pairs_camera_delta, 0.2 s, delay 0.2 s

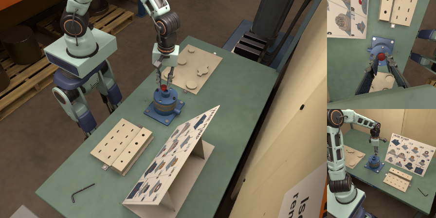R 2 -108 1018, -4 63 77, -99 -12 4, 24. Base. Camera 924, 4 -62 -78

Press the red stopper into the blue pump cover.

position x=+11 y=-7 z=+31 rotation rx=+0.3 ry=+0.1 rz=-0.1 grip=-12 | base forward=+0 left=+0 turn_left=+0.0
